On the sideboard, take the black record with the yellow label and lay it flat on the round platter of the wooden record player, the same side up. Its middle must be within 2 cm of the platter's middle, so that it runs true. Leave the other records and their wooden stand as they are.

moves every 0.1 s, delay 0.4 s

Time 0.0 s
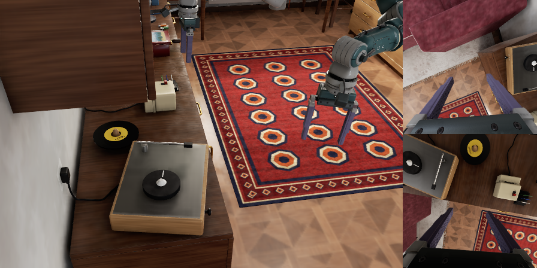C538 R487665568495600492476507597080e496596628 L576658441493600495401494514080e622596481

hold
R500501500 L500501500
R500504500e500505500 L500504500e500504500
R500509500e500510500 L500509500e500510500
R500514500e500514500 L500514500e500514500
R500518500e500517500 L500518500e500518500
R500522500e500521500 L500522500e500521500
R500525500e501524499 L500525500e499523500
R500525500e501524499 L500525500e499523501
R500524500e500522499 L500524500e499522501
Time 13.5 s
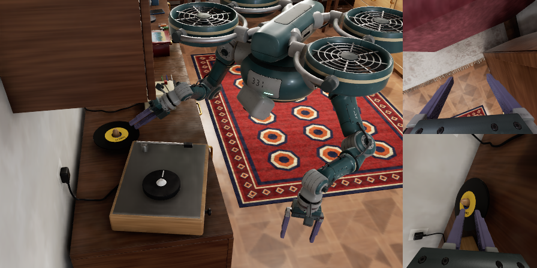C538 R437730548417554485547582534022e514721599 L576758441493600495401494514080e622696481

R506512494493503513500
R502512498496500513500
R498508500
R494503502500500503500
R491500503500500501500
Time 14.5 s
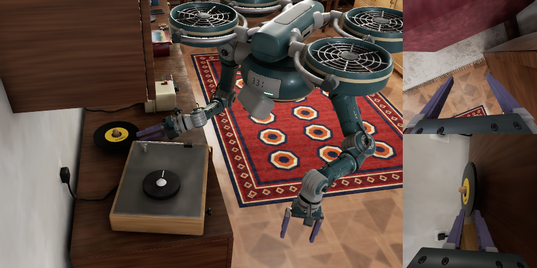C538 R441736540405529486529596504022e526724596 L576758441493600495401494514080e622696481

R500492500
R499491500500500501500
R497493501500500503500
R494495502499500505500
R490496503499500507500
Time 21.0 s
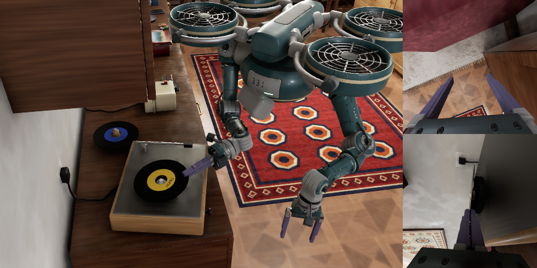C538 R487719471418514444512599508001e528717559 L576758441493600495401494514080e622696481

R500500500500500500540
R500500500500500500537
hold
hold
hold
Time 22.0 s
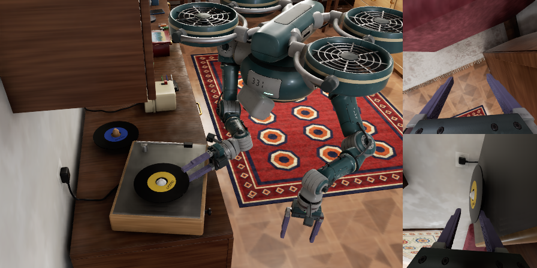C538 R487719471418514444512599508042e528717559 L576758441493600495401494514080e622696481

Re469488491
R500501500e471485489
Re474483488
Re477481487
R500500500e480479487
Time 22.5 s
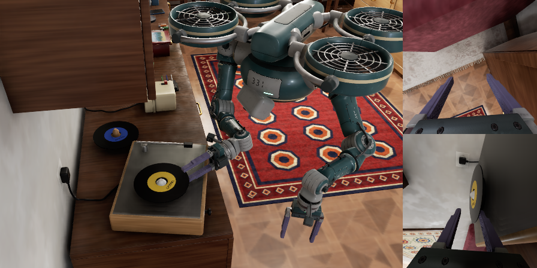C538 R487719471418514444511599508042e516713556 L576758441493600495401494514080e622696481

Re483477486
Re485476486
Re489475485
Re492474485
Re495474485
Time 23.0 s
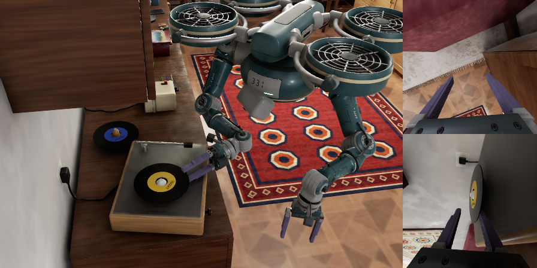C538 R487719471418514444511599508042e505703550 L576758441493600495401494514080e622696481

Re498473485
Re501473486
Re504473486
R500501500e506479488
R500503500e504489494
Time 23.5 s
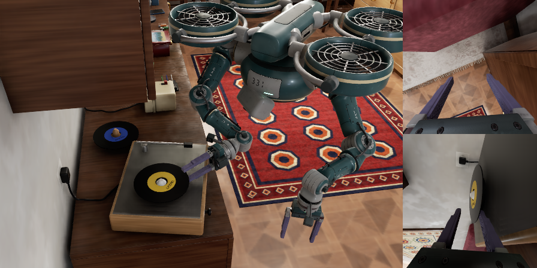C538 R487719471418513444511599508042e501690542 L576758441493600495401494514080e622696481

R502503502e502497498
R508502506
R513500509
R517500511
R519498510
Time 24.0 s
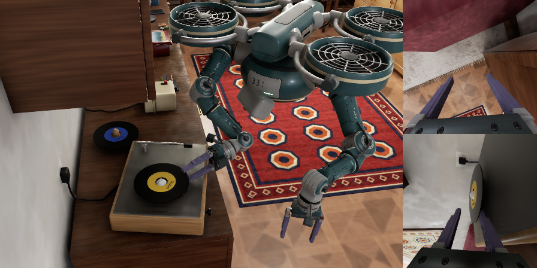C538 R487719471418514444511599508042e503681537 L576758441493600495401494514080e622696481

R523493506501500499500
R526487501502500497500
R528482497502500497500
R525482495502500497500e516486490
R520485494502500498500
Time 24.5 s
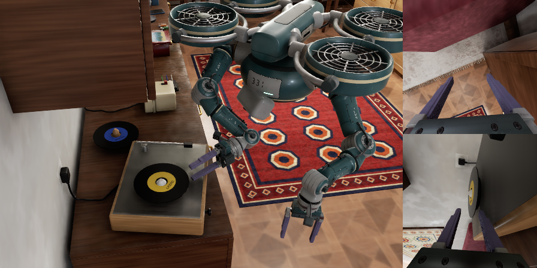C538 R495719476419514444512599508042e505682536 L576758441493600495401494514080e622696481

R512491496501500498500
hold
R501499500500500500500
hold
hold
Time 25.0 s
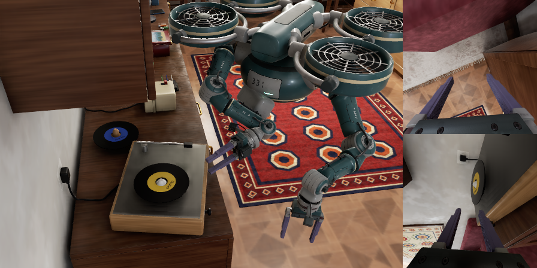C538 R507711474419521444517598512042e512677532 L576758441493600495401494514080e622696481

hold
R500500500
hold
hold
hold
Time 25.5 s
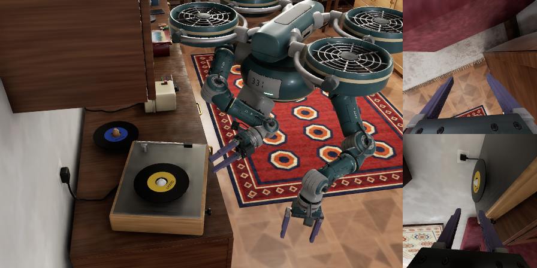C538 R508710473419521445517598512042e512677532 L576758441493600495401494514080e622696481

hold
hold
hold
hold
hold
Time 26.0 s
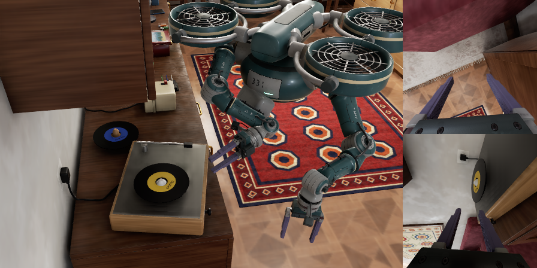C538 R508710473419521444517598512042e512677532 L576758441493600495401494514080e622696481

hold
hold
hold
hold
hold
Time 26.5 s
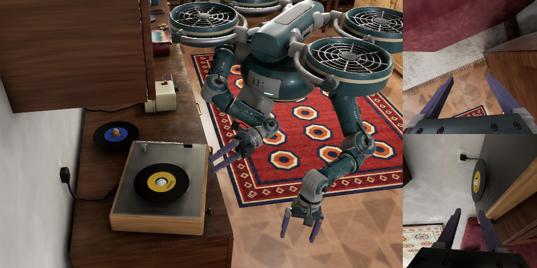C538 R508710473419521444517598512042e512677532 L576758441493600495401494514080e622696481

hold
hold
hold
hold
hold
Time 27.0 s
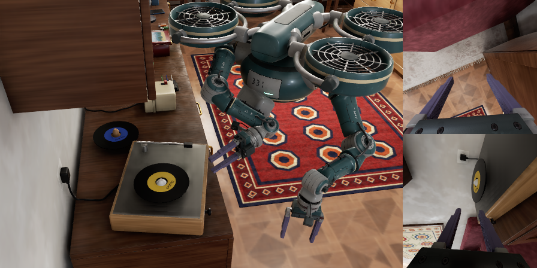C538 R508710473419521444517598512042e512677532 L576758441493600495401494514080e622696481

done
